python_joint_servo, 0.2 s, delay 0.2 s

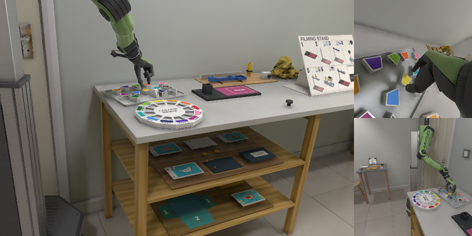R joints -28 46 86 -40 58, 288 -533 60, -11 -20 -97, 83 -55 2, 28, tips 15 17 124, 15 76 126, 6 44 74, -10 40 66. Torso joints 873. Base. Camera -1179 -488 488, 92 -13 -38, -12 -99 6
arm.servo_j([-0.496, 0.802, 1.507, -0.694, 1.021])
arm.gripper.move(0.028)
arm.move_thumb(0.015, 0.017, 0.124)
arm.move_index(0.015, 0.076, 0.126)
arm.move_middle(0.006, 0.044, 0.074)
arm.move_ring(-0.010, 0.040, 0.066)
torso.move(0.873)
base.move(0.000, 0.000, 0.000)

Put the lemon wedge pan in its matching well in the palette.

arm.servo_j([-0.465, 0.771, 1.453, -0.664, 0.986])
arm.move_ring(-0.010, 0.041, 0.066)
